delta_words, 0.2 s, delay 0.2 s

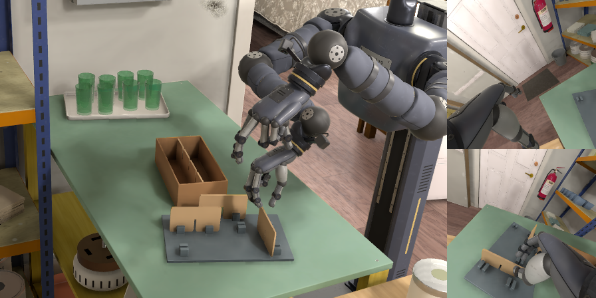R 179 870 1414, -2 97 -26, -97 -8 -23, 18, tips 15 30 124, 23 63 125, 6 63 125, -10 40 65, -22 39 59. L 133 616 1190, 0 100 0, 86 0 51, 96, tips 15 12 123, 23 -106 124, 6 -106 125, -10 -40 67, -22 -39 60. Base. Camera 1771, 4 46 89, 100 -9 0

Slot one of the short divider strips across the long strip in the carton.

R right 7 down 21 near 30 tipaway 0 close 1t500500500i500500500m500500500r500500500l500500500 L right 0t500500500i500500500r500500500l500500500 B500500500
